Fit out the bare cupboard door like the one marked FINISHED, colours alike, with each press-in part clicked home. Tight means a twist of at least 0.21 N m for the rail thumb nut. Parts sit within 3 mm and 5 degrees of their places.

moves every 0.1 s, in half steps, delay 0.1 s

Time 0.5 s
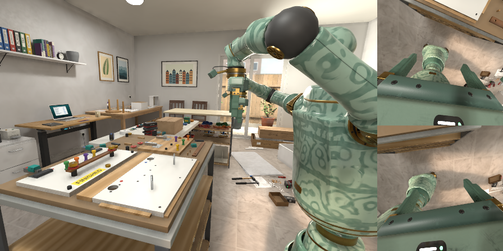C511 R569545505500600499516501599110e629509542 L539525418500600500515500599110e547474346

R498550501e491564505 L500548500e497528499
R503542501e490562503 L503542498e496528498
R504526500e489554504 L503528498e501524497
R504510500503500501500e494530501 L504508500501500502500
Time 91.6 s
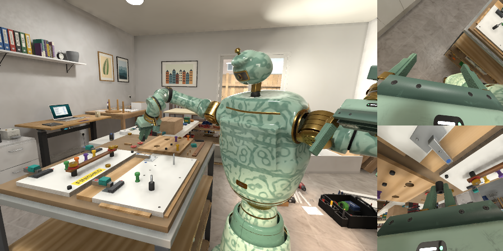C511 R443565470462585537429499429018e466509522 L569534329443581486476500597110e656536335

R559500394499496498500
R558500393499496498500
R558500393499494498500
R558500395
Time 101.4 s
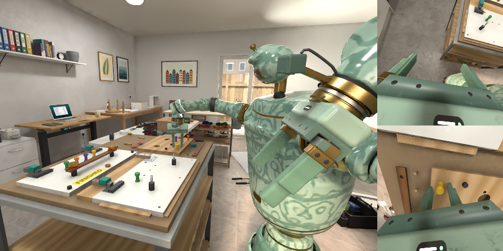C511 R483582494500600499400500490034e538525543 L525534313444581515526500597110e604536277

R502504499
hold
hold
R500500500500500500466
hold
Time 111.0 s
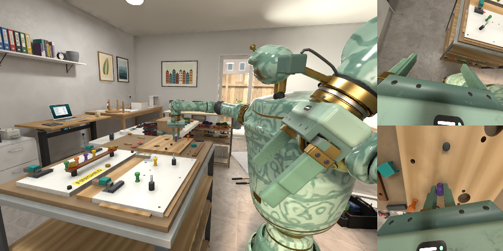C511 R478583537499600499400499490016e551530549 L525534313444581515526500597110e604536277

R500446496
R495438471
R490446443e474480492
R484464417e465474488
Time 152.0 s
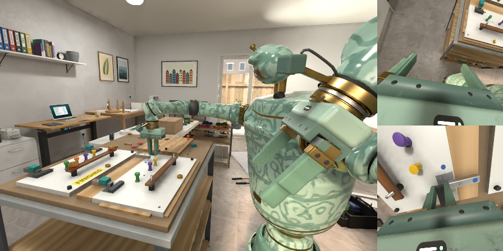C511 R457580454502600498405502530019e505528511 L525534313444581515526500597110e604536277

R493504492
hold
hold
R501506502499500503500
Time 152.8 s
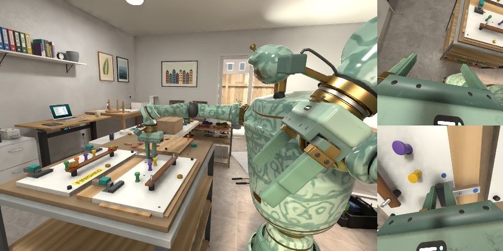C511 R455584452501600497404501527019e504530509 L525534313444581515526500597110e604536277

R500508500
hold
R501504502
hold
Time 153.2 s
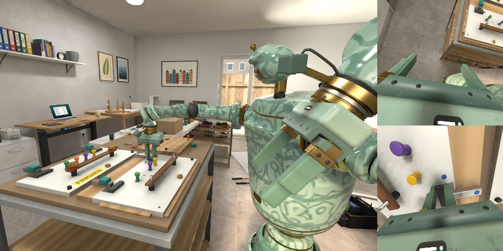C511 R455585452501600497404501527019e504531508 L525534313444581515526500597110e604536277

hold
R501500502501500502512
hold
R501500502
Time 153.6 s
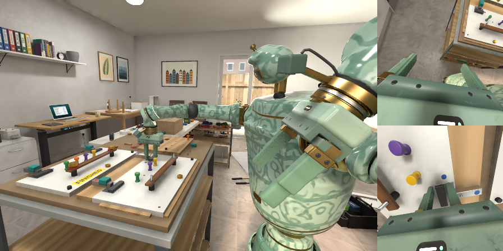C511 R455586452500600497404501527031e504531509 L525534313444581515526500597110e604536277

hold
R500496500
R500486500500494500500
R502478499500488500500
R503478501500478500500
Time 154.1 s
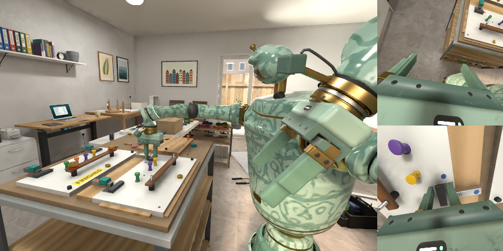C511 R455585452500600497403501526031e504531509 L525534313444581515526500597110e604536277

R501486502500470500504
R501492502500466500500
R500494500500466500508
R502492499500464500500
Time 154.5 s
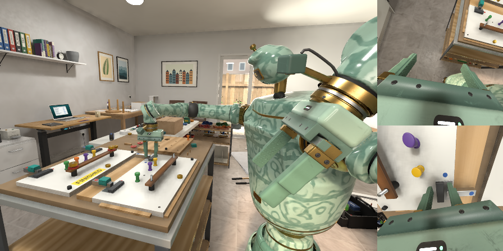C511 R455582452500600497400500507035e504531509 L525534313444581515526500597110e604536277

R503492501500464500509
R501490502500464500500
R502492503502464499508
R502492503502464499500
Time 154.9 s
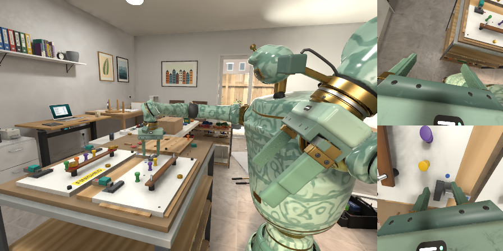C511 R455580452500600497402500480052e504531509 L525534313444581515526500597110e604536277

R502494503500464500508
R500494504500462500500
R501494506500464500509
R504494507500464500500
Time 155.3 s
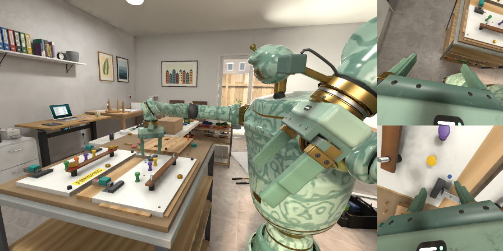C511 R456579453501600497411499455068e504532509 L525534313444581515526500597110e604536277

R504496507500464500500
R504498507500464500500
R502500508500464500500
R502500508500464500500
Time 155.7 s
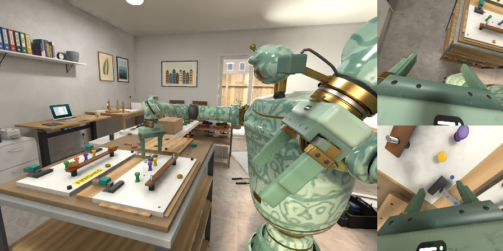C511 R456578455501600497426499433077e504534510 L525534313444581515526500597110e604536277

R502502508500464500503
R504500507500464500500
R504500507501464502500
R504500507501464502500
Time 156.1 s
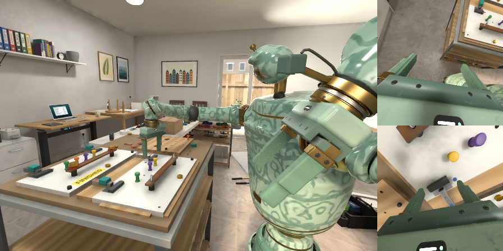C511 R456578456501600497446498416080e505536511 L525534313444581515526500597110e604536277

R501502506502468499500
R501502506502472499500
R502500503500478500500
R502500503500488500500
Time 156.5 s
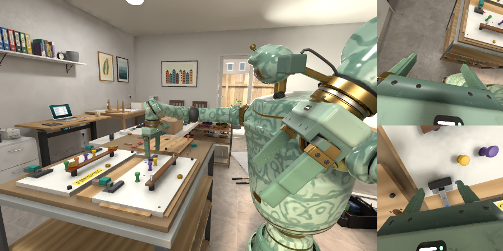C511 R457579458501600498467498405080e505538511 L525534313444581515526500597110e604536277

R501500502500496500500
hold
hold
R502510499
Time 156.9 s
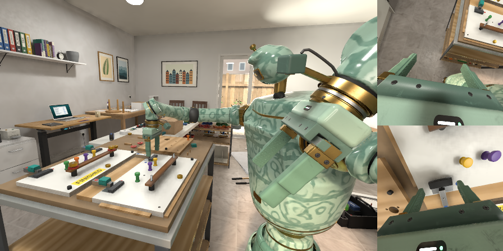C511 R457579458501600498473498404080e505538512 L525534313444581515526500597110e604536277

R502522499
R502526499
R502522499
R500516500
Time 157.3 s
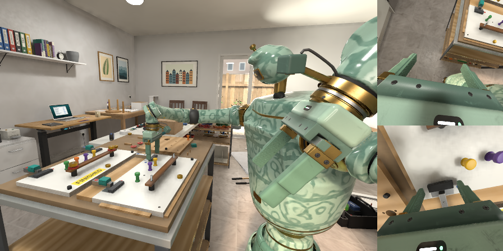C511 R457583458501600498473498404080e506541512 L525534313444581515526500597110e604536277

R500510500
hold
hold
R502500499500500500460
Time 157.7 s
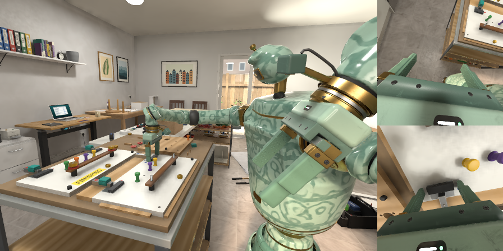C511 R457585458501600497472498404080e506542512 L525534313444581515526500597110e604536277

R502500499500500500460
R500500500500500500460
R500498500500500500490
R501498502500500500490
R501498502500500500490
hold
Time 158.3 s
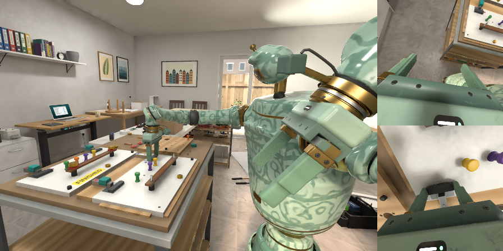C511 R457585458501600498472498404063e506542511 L525534313444581515526500597110e604536277

R502500499
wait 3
R501508502
R501516502
R501524502
R501530502
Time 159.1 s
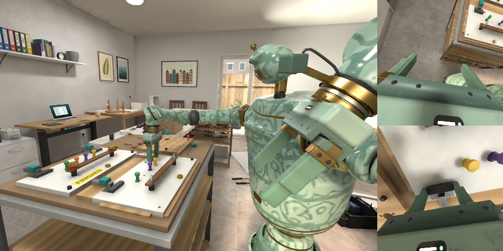C511 R457586458500600497472497404063e506542512 L526534313443581515526500597110e604536277

R501530502
hold
hold
R501512502
R501498502
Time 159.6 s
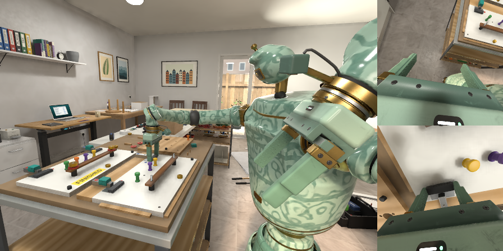C511 R457586458500600497472498404063e506543511 L526534313443581515526500597110e604536277

R501496502
hold
R501494502
hold
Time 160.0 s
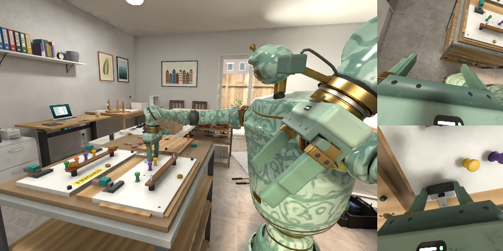C511 R457586458501600497472498404063e506542512 L525534313444581515526500597110e604536277

R501494502500500500512
hold
R503494501
R503476501500506500500
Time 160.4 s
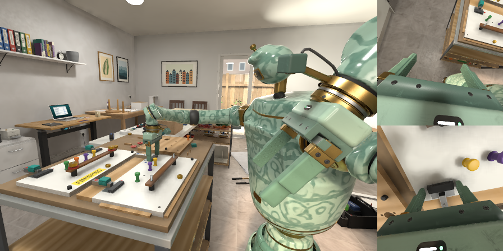C511 R457585458501600497472498404075e506542512 L525534313444581515526500597110e604536277

R504452507500514500500
R514438524500524500500
R524442546499532498494
R532460564499536498500
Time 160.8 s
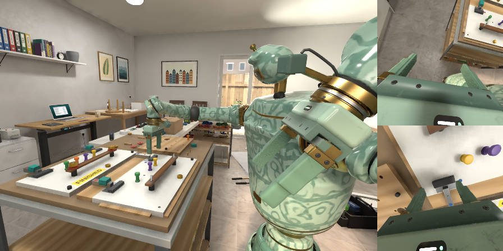C511 R459575461500600498461498408075e507536514 L525534313444581515526500597110e604536277

R538480578500536500487
R541494583500536500500
R542500582499538498493
R542504582499538498500
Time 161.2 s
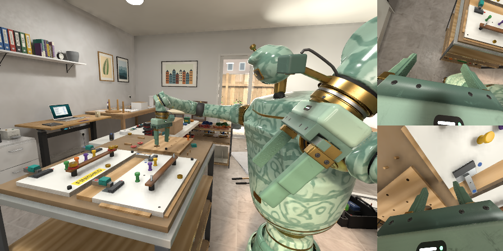C511 R466571477500600497438498421055e516532527 L525534313444581515526500597110e604536277

R542502582502536499492
R541502583502536499500
R541502583500536500493
R541502583499536498500
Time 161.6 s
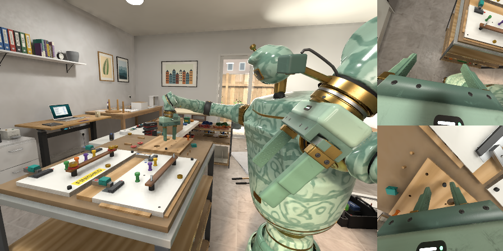C511 R474572495499600498419498441040e529531538 L525534313444581515526500597110e604536277

R541502583499536498495
R541502580502536499500
R542502582502536499500
R541502583500536500500
